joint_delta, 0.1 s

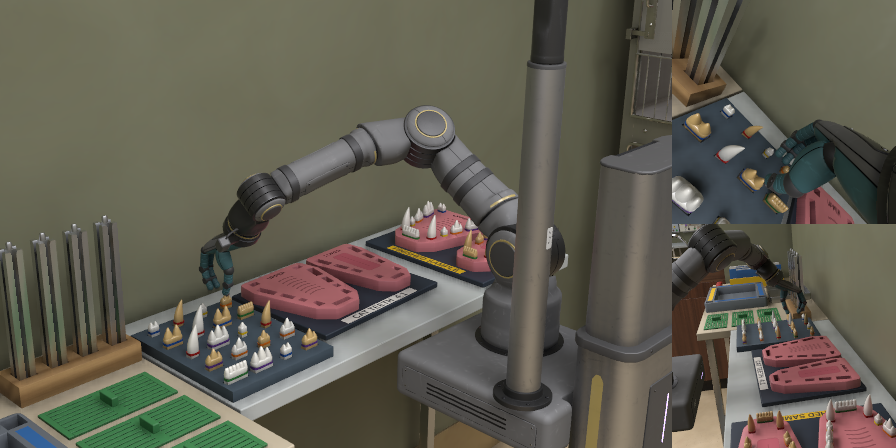R joints 4 50 71 93 -88 68 88, 476 320 895, 0 0 -100, 100 1 0, 24, tips 13 21 105, 18 58 105, 3 57 105. Torso joints 469. Base. Camera -822 1307 1605, 67 -66 -34, -70 -71 0

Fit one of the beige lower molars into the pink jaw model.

R496509484517482487524500t500500500i500500500m500499500 B500500500
